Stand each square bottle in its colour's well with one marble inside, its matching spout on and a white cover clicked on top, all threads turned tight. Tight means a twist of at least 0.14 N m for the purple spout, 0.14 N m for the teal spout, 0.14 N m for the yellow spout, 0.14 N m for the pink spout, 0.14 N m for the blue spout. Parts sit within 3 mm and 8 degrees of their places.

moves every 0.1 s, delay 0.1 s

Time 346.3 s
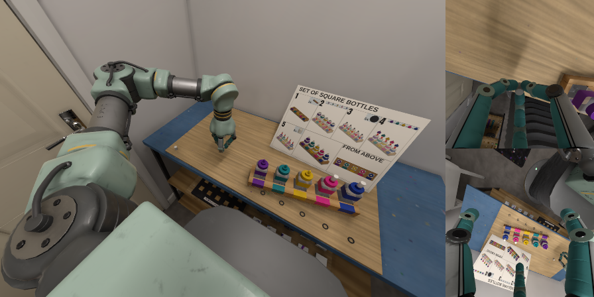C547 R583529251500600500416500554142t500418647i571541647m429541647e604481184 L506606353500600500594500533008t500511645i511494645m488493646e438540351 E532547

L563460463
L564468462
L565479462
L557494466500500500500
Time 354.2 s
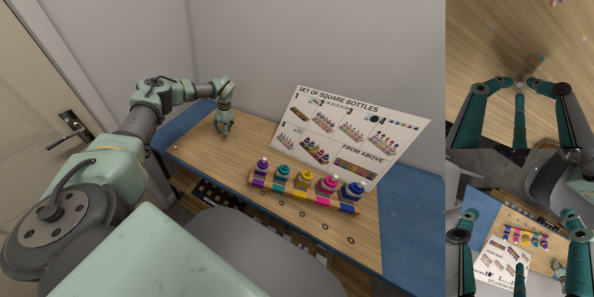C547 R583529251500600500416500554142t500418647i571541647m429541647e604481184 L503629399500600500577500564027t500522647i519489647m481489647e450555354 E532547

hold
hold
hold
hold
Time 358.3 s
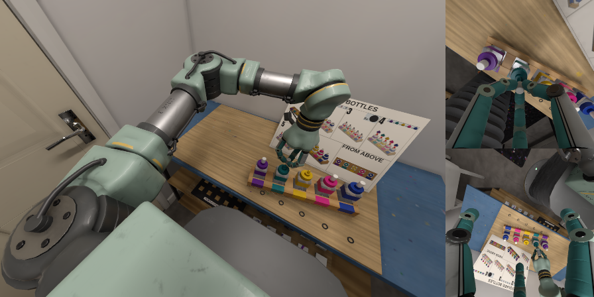C547 R583529251500600500416500554142t500418647i571541647m429541647e603481184 L556598328500600500577500563008t500513646i511494646m490494646e489537347 E532547

hold
R499499499
hold
hold
L498499500
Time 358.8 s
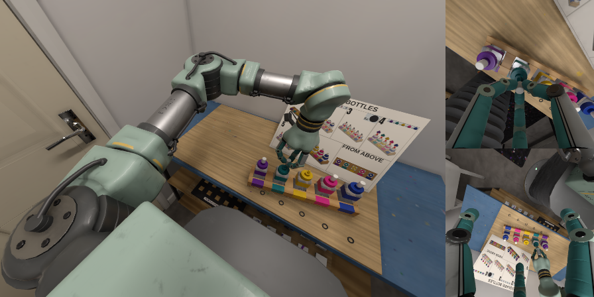C547 R583529251500600500416500554142t500418647i571541647m429541647e603481184 L556598328500600500578500563008t500513646i511494646m490494646e489537347 E532547

L497499501
hold
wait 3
L499500500
L499501499501500499500
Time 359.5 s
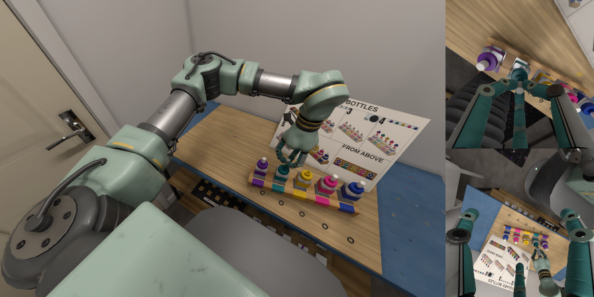C547 R583529251500600500416500554142t500418647i571541647m429541647e604481184 L556598328500600500578500563008t500513646i511494646m490494646e488538347 E532547

L499503499
L498505499
L498507500
L498509500
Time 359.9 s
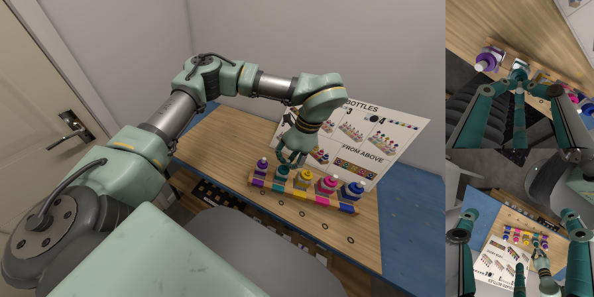C547 R583529251500600500416500554142t500418647i571541647m429541647e604481184 L556599328500600500578499563008t500513646i511494646m490494646e488538348 E532547

L499509500
L499509500
L499508500
L499508499
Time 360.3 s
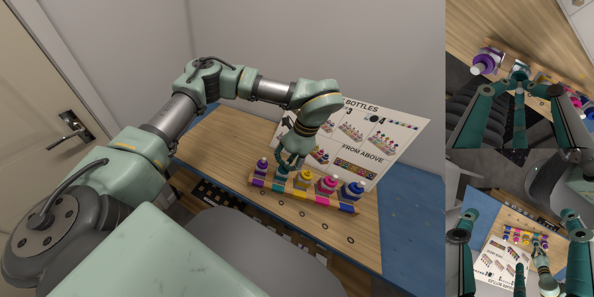C547 R583529251500600500416500554142t500418647i571541647m429541647e604481184 L556602328500600501578499563008t500513646i511494646m490494646e488540348 E532547

L498507499
L498507499
hold
L499506501
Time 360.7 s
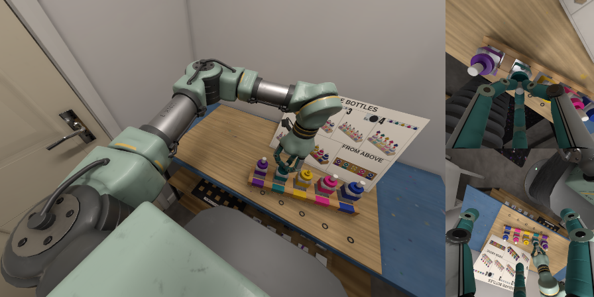C547 R583529251500600500416500554142t500418647i571541647m429541647e604481185 L556604328501600501578499563008t500512646i511494646m490494645e489541348 E532547

hold
Li485510490m514508492
hold
Li484511489m514509491
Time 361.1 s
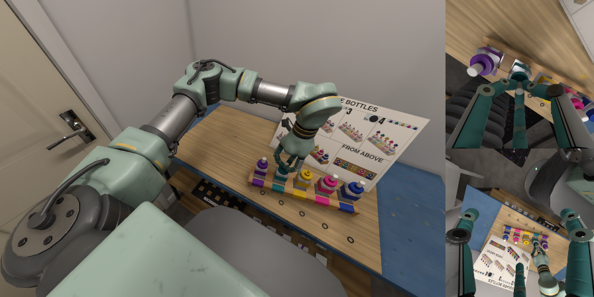C547 R583529251500600500416500554142t500418647i571541647m429541647e604481185 L556604328501600501578499563008t500512646i511494645m490494645e489542348 E532547

Lt500487493i483511489m515509491
Lt500490495i487509492m512507493
L498504500t500497498i495503498m504502498
Lt500501500i501500500m500499500
L498503500t500502500i502499500m498499500
L498500500t500503500i503499500m497498500
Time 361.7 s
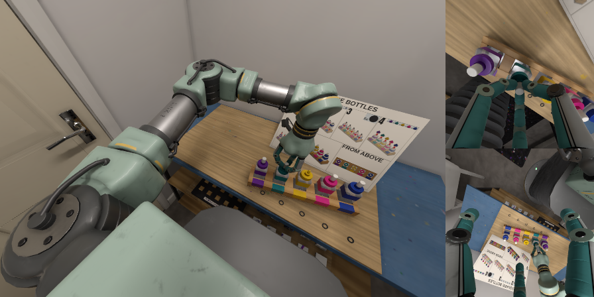C547 R583529251500600500416500554142t500418647i571541647m429541647e604481185 L556604328501600501578499563011t500513645i512493646m488493646e489542348 E532547

L499489500t500504500i503498500m497498500
L498478500t500507501i506497501m494496501
L494468501500498500500m495497501
L486463504500496500500
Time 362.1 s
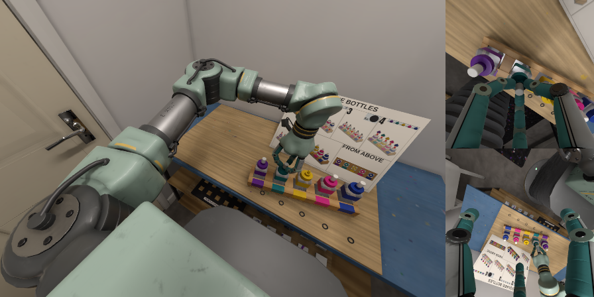C547 R583529251500600500416500554142t500418647i571541647m429541647e603481184 L556601328501600501578499563022t500519646i517491646m484490646e488539348 E532547

L467466513500495500500i501499500
L448473521500495500500t500501500
L430484529500496500500
L421494532500497500500
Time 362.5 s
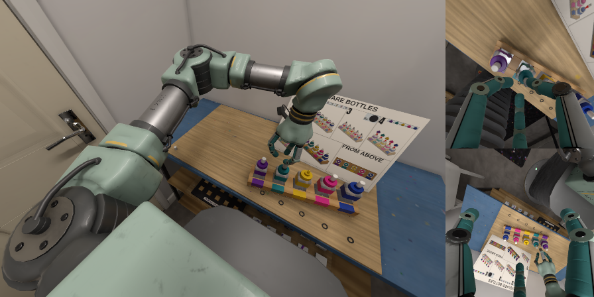C547 R583529251500600500416500554142t500418647i571541647m429541647e603481184 L549592331500600501575499566027t500521646i519490646m482489647e480534350 E532547

L417503534500497500500
L417509533
L417513533500498501500
L418515533500498501500
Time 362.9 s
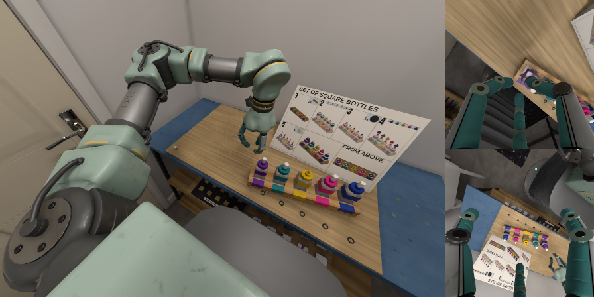C547 R583529251500600500416500554142t500418647i571541647m429541647e604481184 L522593343501600501572499569027t500522646i519489646m481489647e448535352 E532547

L418516533
L419518533
L419519533500498500500
L419521533
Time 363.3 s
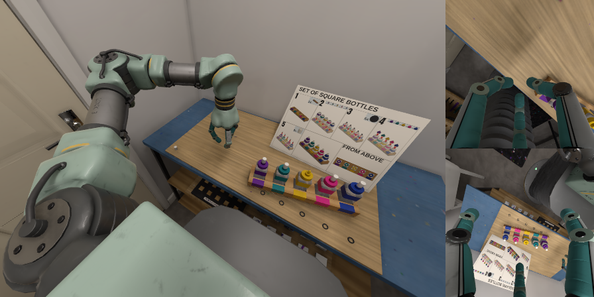C547 R583529251500600500416500554142t500418647i571541647m429541647e604481184 L497598353501600501571499570027t500522646i519489646m481489647e423539346 E532547

L420523533500498500500
L420525532500498501500
L422528532500498501500
L423530531500497501500
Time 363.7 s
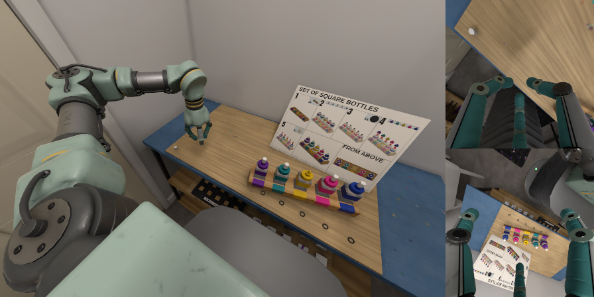C547 R583529251500600500416500554142t500418647i571541647m429541647e604481184 L472605364501600500570499572027t500522646i519489646m481489647e404545337 E532547

L426534530
L432538527501497500500
L446539521501496501500
L463537514501496501500
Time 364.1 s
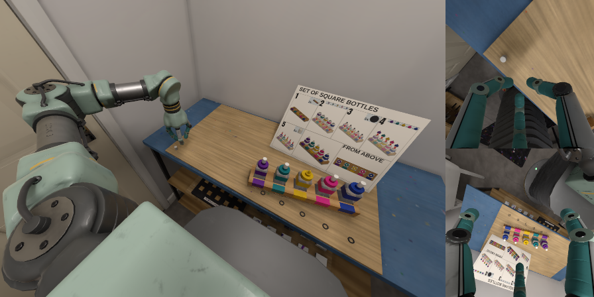C547 R583529251500600500416500554142t500418647i571541647m429541647e604481184 L450617373501600500568500574027t500522646i519489646m481489647e394550328 E532547

L481526507
L492514502501498500500
hold
hold
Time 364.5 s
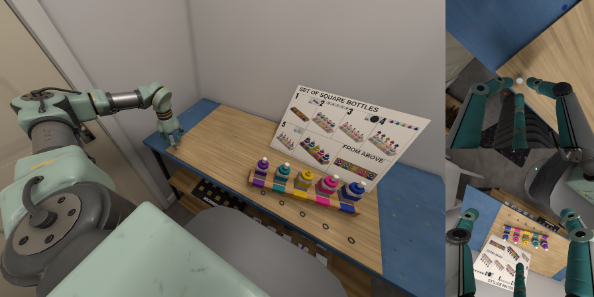C547 R583529251500600500416500554142t500418647i571541647m429541647e605481184 L443625376500600500565500576027t500522646i519489646m481489647e394552328 E532547

L500498499500500500500
hold
hold
hold
